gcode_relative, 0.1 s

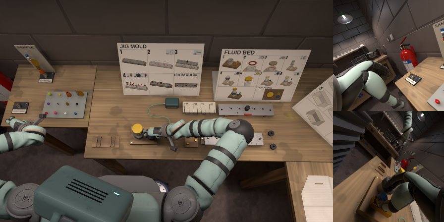R 358 -101 73, 4 22 -97, 16 96 22, 34, tips 13 16 104, 20 63 105, 5 63 106. L 389 473 187, 42 27 -87, -14 -93 -35, 72, tips 13 3 105, 19 -82 106, 5 -82 105. Base. Camera 43 -186 1187, 38 1 -93, 1 -100 0

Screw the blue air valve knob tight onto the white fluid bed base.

T1 G91 G1 X0.9 Y0.0 Z-0.1 A-0.1 B0.0 C10.5 S34.4
T2 G91 G1 X0.0 Y0.5 Z-0.2
